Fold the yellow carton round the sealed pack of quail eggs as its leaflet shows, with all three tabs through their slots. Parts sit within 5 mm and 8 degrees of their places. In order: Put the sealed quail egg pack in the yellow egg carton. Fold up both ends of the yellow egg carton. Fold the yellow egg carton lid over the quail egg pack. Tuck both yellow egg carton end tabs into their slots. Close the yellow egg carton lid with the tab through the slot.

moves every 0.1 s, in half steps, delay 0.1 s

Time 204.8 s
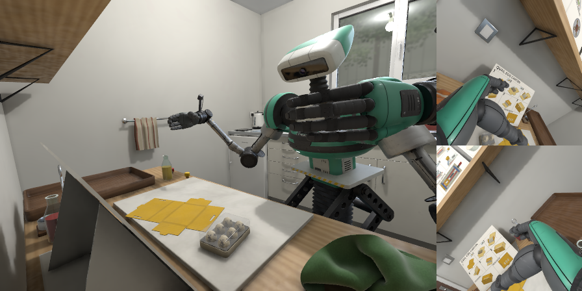C509 R464503469513508401401501487096t515488623i521606624m504606625r487607622l472604602e541562524 L536498331425511565565503576096t515512623i521394624m504394625r487393622l472396602e631562349

hold
B495499504
B482497513
B467495523
B456492531
B452491535
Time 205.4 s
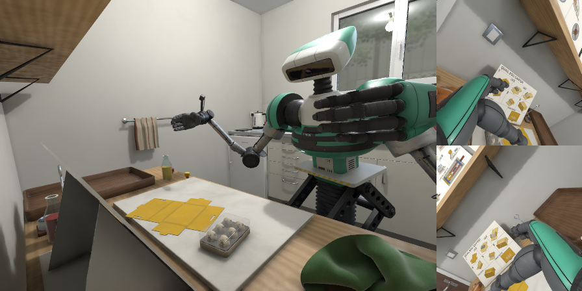C509 R471504466518508402402501482096t515488623i521606624m504606625r487607622l472604602e545562525 L549499332422511561562503579096t515512623i521394624m504394625r487393622l472396602e642562353

B456492533
B466494525
B481497514
hold
hold
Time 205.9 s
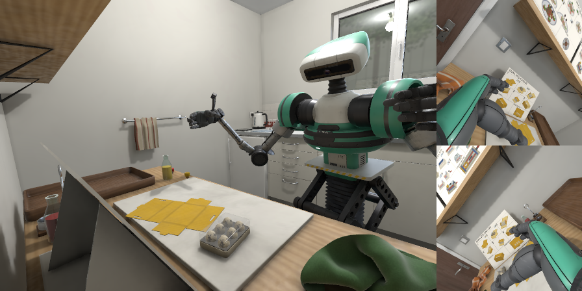C509 R487503465526507404404500474096t515488623i521606624m504606625r487607622l472604602e555562529 L577498338416511554554504584096t515512623i521394624m504394625r487393622l472396602e668562368

hold
hold
L506496504
hold
hold
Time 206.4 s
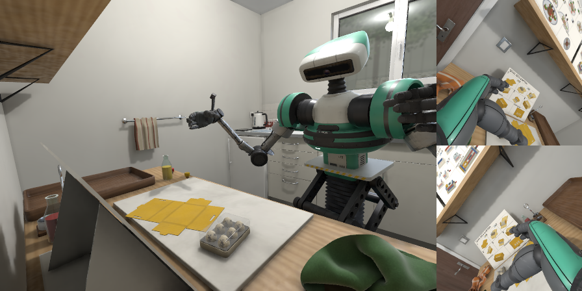C509 R487503464526508404404501474096t515488623i521606624m504606625r487607622l472604602e555562529 L576498337416511554554504584096t515512623i521394624m504394625r487393622l472396602e668562368

hold
hold
R502496496496498498500 L500498502498500500500r500501500
R510480464477484483500 L492502502492500498500t500494501i500506501m500506500r500506500l500504502
R517464431458468466500 L482504503486500495500t500489501i500511501m500512500r500512500l500509504
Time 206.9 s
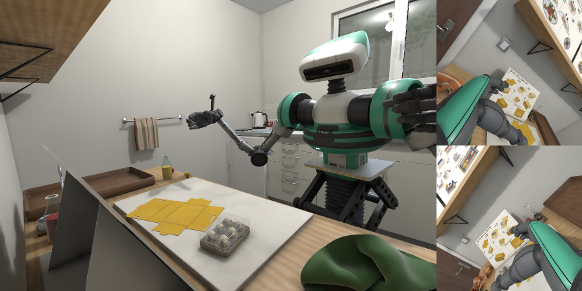C509 R487502463528504404404502472096t515488623i521606624m504606625r487607622l472604602e555562528 L575498337416512554554504584096t515512623i521395624m504394625r487394622l472396602e668562368

R516458415450462457500 L476506503484500493500t500488501i500512501m500512500r500512500
R514458417450462456500e491512407 L476506503482500491500t500487500i500512500m500512500r500512500
R510460424452460452500 L478506503482500491500t500488500i500511500m500512500r500512500l501505503
R505462430458458450500 L478506503482502493500t500488500i500510500m500512500r500512500l501510503
R501466438468454448500e482486457 L476506503482502493500t500488500i500511500m500512500r500512500l500512502
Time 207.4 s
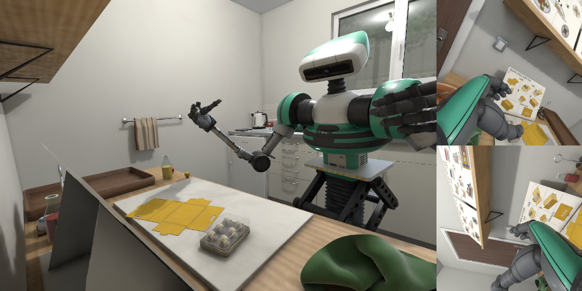C509 R491489442549449430426518435096t515488623i521606624m504606625r487607622l472604602e551564507 L569501338418526551555513582062t515492624i521415626m504414625r488414622l472407607e669559363

R497472444476448449500e475478475 L478506503482500493500t500496500i500502500m500501500r500505500l500510501
R493478448485446447500e471474485 L478506503482500493500t501483498i500508499m500503499r500504500l500508500
R491482447491446445500e475476479 L476506503482502493500t500499500i500504500m500504500r500502500l500503500
R487486447495448444500e477476479 L476506501482502493500t500497500i500504500m500503500l500503500
R486490449499448444500e475474485 L476506501482502493500t501485496i500510498m500507499r500501500
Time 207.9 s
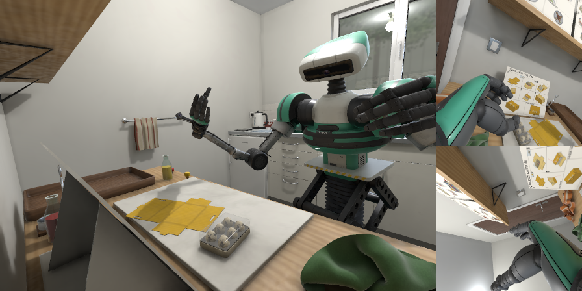C509 R490481428540415464479530407096t515488623i521606624m504606625r487607622l472604602e545559498 L563503338421539547558523578039t515479624i521425625m504423625r488423622l473421609e668554358

R484494451503448442500e479474485 L478506501482502493500t500502500i500499500m500501500
R484496451507448442500 L478506501482502493500
R486500451509450442500 L478506499484504493500i500495501
R488506449513452443500e482480495 L478508497484504493500
R488508449517454441500e480480503 L476508497482504493500
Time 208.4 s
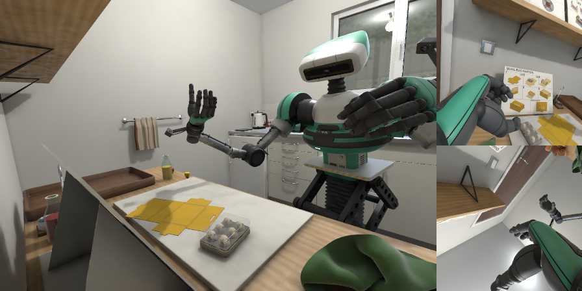C509 R485480415505405470541529414096t515488623i521606624m504606625r487607622l472604602e540552493 L557506338426552542562531572041t515481624i521425625m504425625r488424622l472422609e668548353

R488510451519454439500e486482499 L476506497482504495500
R494512450519456439500 L478506495482504495500
R499514448521460437500 L480508495482506495500
R505516448521464435500 L480508495482506495500
R508520450523466435500 L480508495484506495500
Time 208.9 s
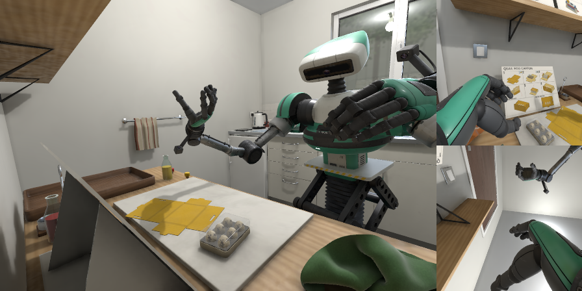C509 R482484400469421448582505443096t515488623i521606624m504606625r487607622l472604602e537548492 L551508336430562536567539563041t515481624i521425625m504425625r488424622l472422609e666542348

R512524451523466433500 L480510493484506495500
R516526451525470431500 L480508493482508497500
R522528453523474431500 L482508491482508497500
R526528453522478429500 L482510491484508497500
R530532453522482427500 L482512491484508499500
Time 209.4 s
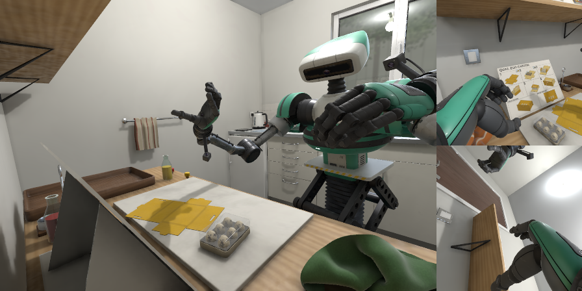C509 R485492385449463422584460463096t515488623i521606624m504606625r487607622l472604602e535547495 L546511334436570530573545551041t515481624i521425625m504425625r488424622l472422609e664537345

R532536456520488427500 L484512491484508499500
R536540458518492425500 L486512493484510499500
R538540460518496425500 L486512493484510499500
R538544462516502423500 L486514493484510501500
R536546464512508422500 L488516493484510501500
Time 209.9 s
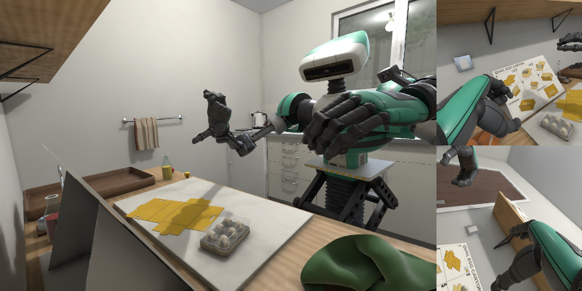C509 R494505373448517416543420458096t515488623i521606624m504606625r487607622l472604602e530541501 L541515332439575525578551536041t515481624i521425625m504425625r488424622l472422609e661535343

R534552464506512424500 L490516494484510501500
R532556464500518426500 L490518494486510501500
R530560465500522426500 L490518494486512503500
R526562469500528428500 L490518496486512503500
R521562473497532430500e545546438 L492518496486510503500
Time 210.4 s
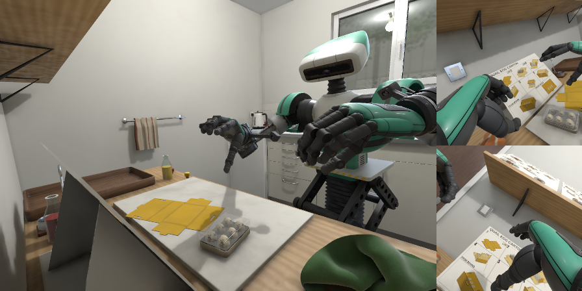C509 R503521364462553424474415454096t515488623i521606624m504606625r487607622l472604602e532542495 L538520330440577521580557520041t515481624i521425625m504425625r488424622l472422609e658537343

R517564475495536432500e549540436 L494520496486510503500
R509562478491542437500e557536431 L494522498486512505500
R505562480489548441500e566532427 L494522498486512505500
R501560482487554445500e551512430 L496522500486512505500
R495554486484560451500e523482437 L496522498486510505500
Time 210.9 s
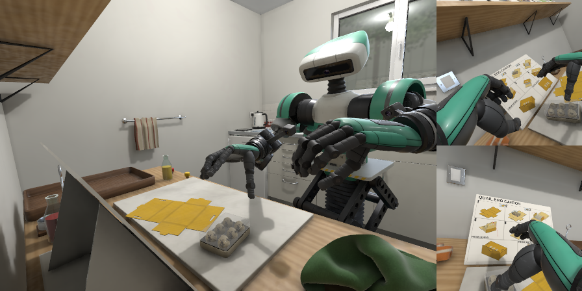C509 R507539358473567431417447481096t515488623i521606624m504606625r487607622l472604602e546552477 L537526329439577517579562503041t515481624i521425625m504425625r488424622l472422609e656541345

R488548491480564457500e505460442 L496520498486510505500
R484540497480566463500e501448442 L496520500488510505500
R480532501480568467500e503436436 L498520500488510505500
R478524503481564471500e507432436 L500518500488510505500
R486510503489540483500e508454458 L500510498
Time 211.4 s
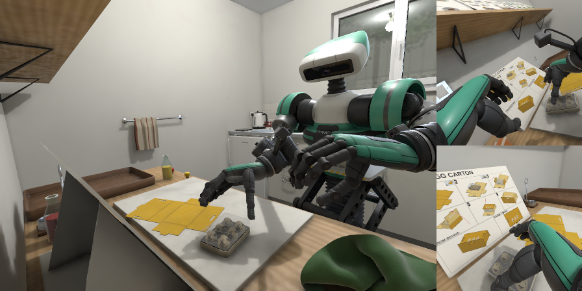C509 R502551356459567438411484542096t515488623i521606624m504606625r487607622l472604602e549542461 L536532329436576513575565488041t515481624i521425625m504425625r488424622l472422609e654545347

R496502502496514494500e505482484
hold
R500498502500500500500
hold
R502502500
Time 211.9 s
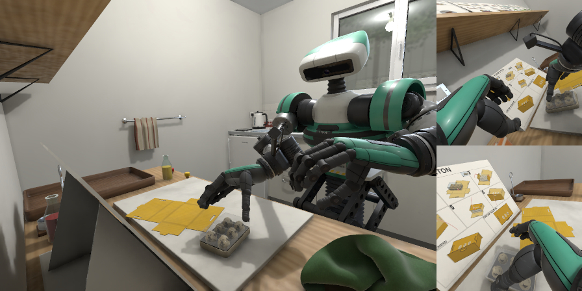C509 R501551357455567441416490553096t515488623i521606624m504606625r487607622l472604602e550536456 L535533329436576513574565486041t515481624i521425625m504425625r488424622l472422609e653546348

R508520500502496500500e494506508
R512536501502492500500e487508515
R508542500500492500500e485502513
R504536500e490496508
R502530500e496496502
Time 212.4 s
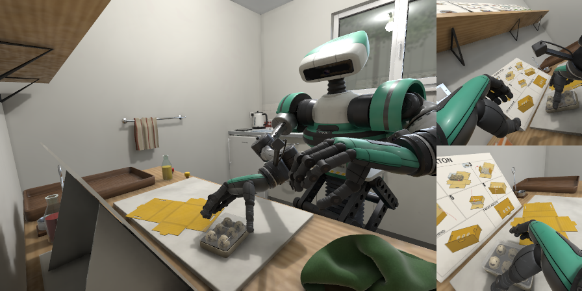C509 R503559356457567439413489549096t515488623i521606624m504606625r487607622l472604602e548537458 L535532328436576513574565486041t515481624i521425625m504425625r488424622l472422609e653546348

R500526500500500500500e498498500
hold
R500504502
hold
hold
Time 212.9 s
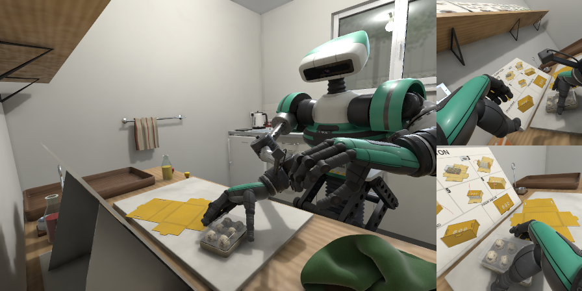C509 R503564356457567439413489549096t515488623i521606624m504606625r487607622l472604602e548537458 L535533328436576513574565486041t515481624i521425625m504425625r488424622l472422609e653546348

Rt500502501i500498501m500497500r500497500l500498501
Rt500508501i500492501m500492500r500492500l500494503
Rt500511501i500489501m500488500r500488500l500492504
Rt500513500i500488500m500488500r500488500
Rt500506500i500496500m500499500r500494500l500495502
Rt500504501m500501500r500497500l500496502
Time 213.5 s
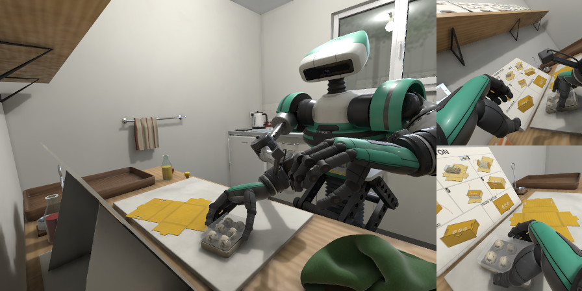C509 R503564357457567439413489549077t515501624i521593625m504593625r488593622l472596606e548537458 L535533328436576513574565486041t515481624i521425625m504425625r488424622l472422609e653546348

Rt500511501i500496501m500499500
Rt501520501i500491501m500495500
R500496500t500519500i500491501l501499500
R500482500t499520499i500488500m500495500r500497500e490486500
R496466502i500487500l501497501e480472503
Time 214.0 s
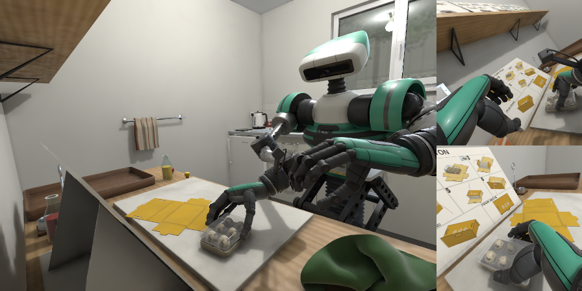C509 R503563356458567439413489549073t517505625i521593626m504591625r488591622l472594607e548537458 L535533328436576513574565486041t515481624i521425625m504425625r488424622l472422609e653546348

R483460519500498500500t497520499l501497501e461468522
R470462537500494500500l501497501
R451470558500490500500t497522499i500489501m500498500
R438476571500486500500t496521499
R434484577500486500500
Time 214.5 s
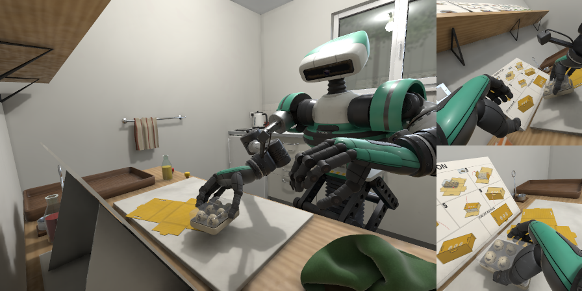C509 R495554366461567437411489544072t517504625i521592626m504590625r488589622l472592608e538532467 L536533328436576513574566486041t515481624i521425625m504425625r488424622l472422609e653546348

R436492575498486500500e459500592
R441500569498488500500e470496587
R443508567500488500500e478498579
R445518565500488500500e486502575
R449524560500490500500t495522499l502499500e491504568
